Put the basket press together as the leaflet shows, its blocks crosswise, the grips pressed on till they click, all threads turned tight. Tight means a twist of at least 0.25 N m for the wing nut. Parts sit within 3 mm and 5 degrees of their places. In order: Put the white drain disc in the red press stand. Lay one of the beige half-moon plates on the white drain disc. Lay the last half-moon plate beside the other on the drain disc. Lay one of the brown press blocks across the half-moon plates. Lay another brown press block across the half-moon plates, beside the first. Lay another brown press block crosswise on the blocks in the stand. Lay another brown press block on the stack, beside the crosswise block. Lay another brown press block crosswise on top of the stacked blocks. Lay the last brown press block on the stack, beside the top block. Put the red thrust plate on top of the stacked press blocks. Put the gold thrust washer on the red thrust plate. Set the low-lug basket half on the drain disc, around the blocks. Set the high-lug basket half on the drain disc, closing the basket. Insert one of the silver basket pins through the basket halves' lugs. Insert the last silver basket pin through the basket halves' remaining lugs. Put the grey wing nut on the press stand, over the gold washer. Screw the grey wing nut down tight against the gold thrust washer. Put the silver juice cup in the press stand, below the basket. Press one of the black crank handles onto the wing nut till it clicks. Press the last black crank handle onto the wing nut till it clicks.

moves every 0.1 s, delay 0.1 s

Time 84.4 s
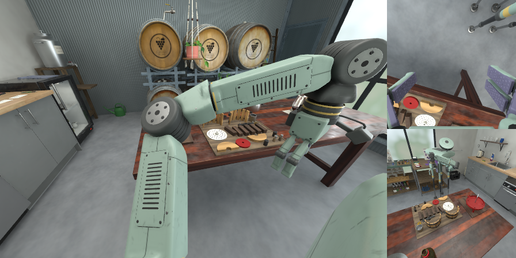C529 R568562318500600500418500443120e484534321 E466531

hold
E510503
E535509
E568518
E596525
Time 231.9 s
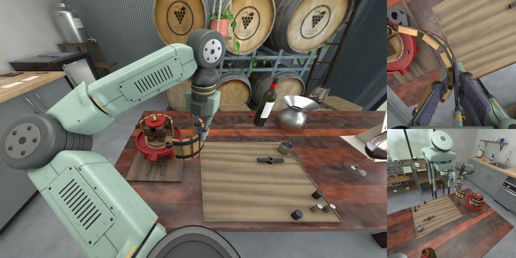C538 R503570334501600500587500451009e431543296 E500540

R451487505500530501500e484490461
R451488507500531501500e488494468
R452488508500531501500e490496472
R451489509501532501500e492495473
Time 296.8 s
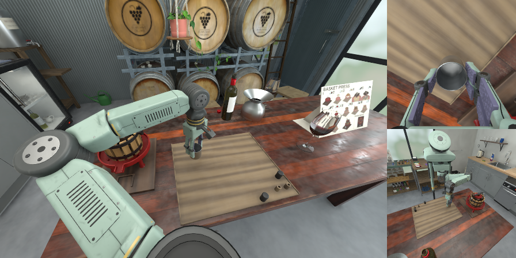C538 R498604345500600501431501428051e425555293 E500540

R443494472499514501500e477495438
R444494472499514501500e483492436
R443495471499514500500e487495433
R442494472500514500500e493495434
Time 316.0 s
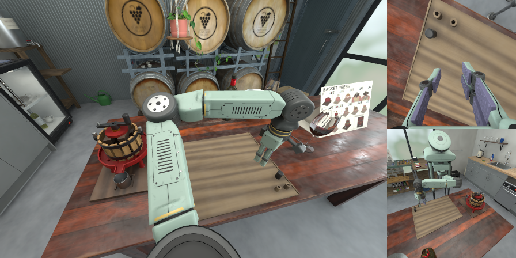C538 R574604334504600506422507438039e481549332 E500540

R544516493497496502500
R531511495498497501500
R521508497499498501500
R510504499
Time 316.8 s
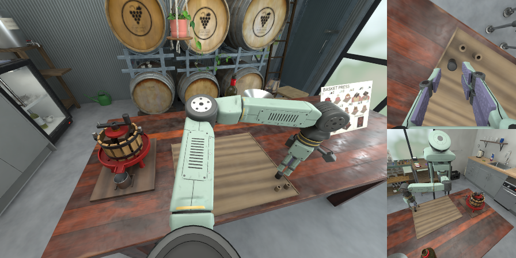C538 R595612330500600500426500432039e505552335 E500540

hold
R499513500
R498526500
R498530500
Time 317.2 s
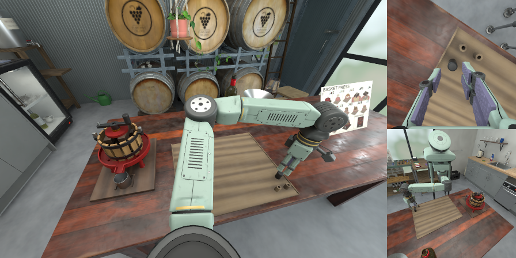C538 R595613331500600500426500432039e505553336 E500540

R499523500
R500516500
R500511500
R500506499
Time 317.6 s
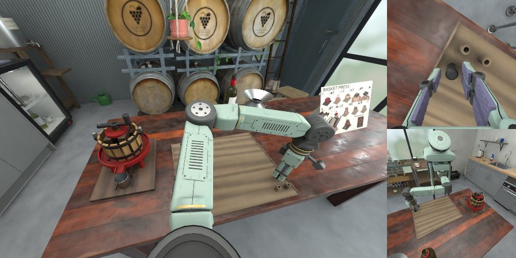C538 R595624331500600500426500433039e504558337 E500540

hold
hold
R500500500500500500472
hold
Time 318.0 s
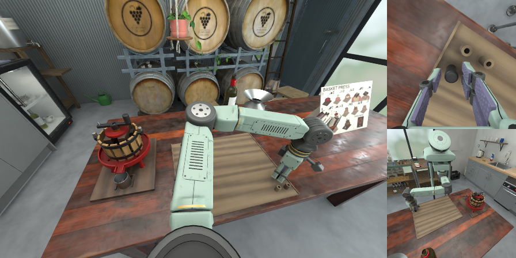C538 R595625330500600500426500433039e504559337 E500540

hold
hold
hold
hold
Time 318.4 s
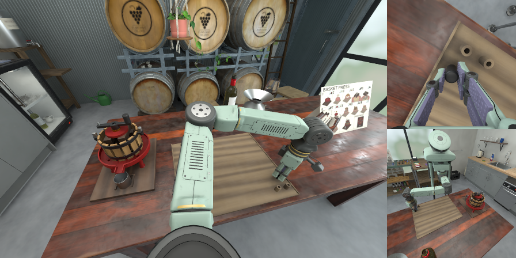C538 R595625330500600500426500433022e504559337 E500540

hold
hold
hold
hold
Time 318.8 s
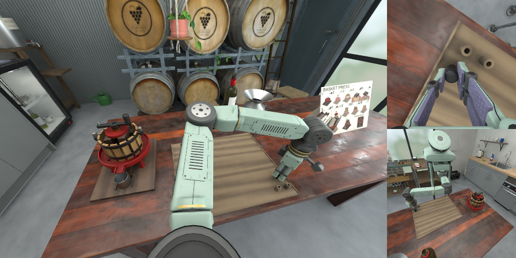C538 R595625330500600500426500433021e504559337 E500540

R500482501
R495466501
R476462503501501501500
R457468505
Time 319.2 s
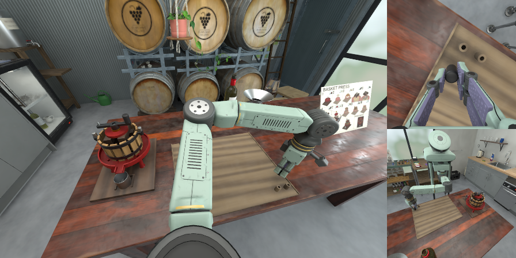C538 R593616331500600500426500433021e503556336 E500540

R445473507500501501500
R441476508500501501500
R440477508501501502500
R441477508501501502500
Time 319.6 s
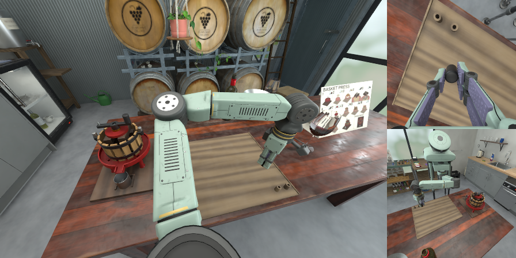C538 R570605333500600502425501434021e483549333 E500540

R441477507501501502500
R441477507
R440477507501501502500
R440477508501501503500
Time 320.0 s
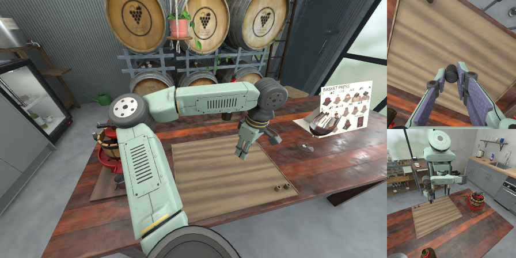C538 R545595336498600504424501435021e460547323 E500540

R442478507
R440477508500501502500
R440477507501501502500e463494461
R440477508e466490457
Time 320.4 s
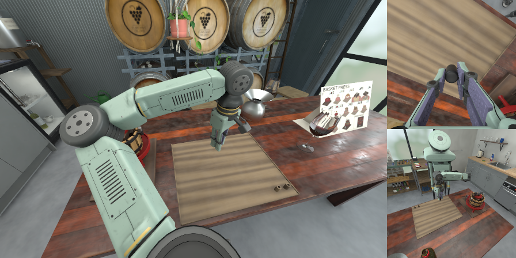C538 R520585339497600505423501436021e441547310 E500540

R440476508501501502500e471488456
R442477508501501502500e476488457
R441477508501501502500e479493460
R440477507501501502500e483492460
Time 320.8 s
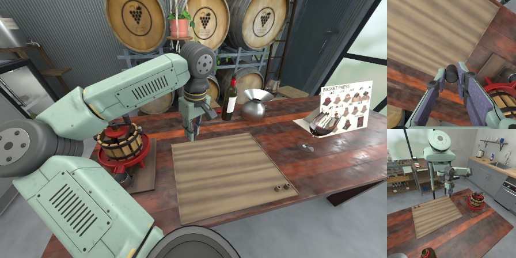C538 R495575342495600507422500437021e428543292 E500540

R440477507e486490461
R440476507502500502500e489494468
R441477508502501502500e492496473
R441478508e497489472
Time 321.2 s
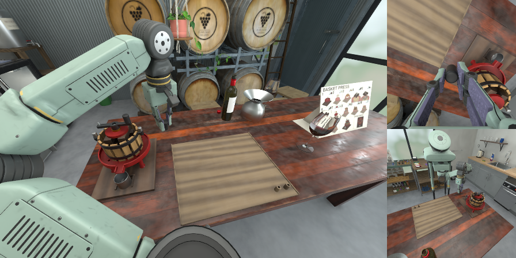C538 R470565345493599509422500438021e422541276 E500540

R442477507501501502500e499490478
R441477507502501502500e498496486
R440484508502501502500
R439492509502500502500
